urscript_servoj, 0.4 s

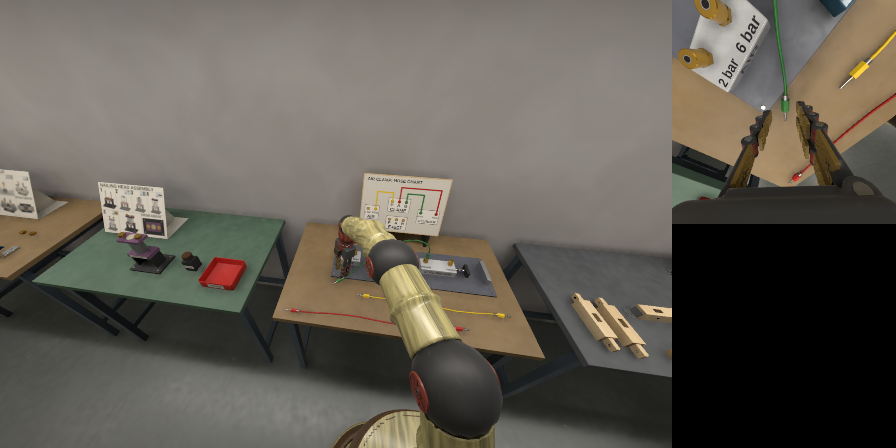R joints -14 34 48 43 8 57 -114, 713 209 83, -6 10 -99, -82 -57 0, 40. Torso joints 302. Base. Camera 65 199 960, 74 4 -67, 5 -100 0
servoj([-0.2523, 0.6019, 0.8298, 0.7496, 0.1331, 0.9958, -1.9979])
rq_move(178)
set_torso([0.302])
set_base([0.000, 0.000, 0.0000])

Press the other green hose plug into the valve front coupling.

servoj([-0.2835, 0.6019, 0.8665, 0.7701, 0.0205, 0.8983, -1.8725])
rq_move(203)
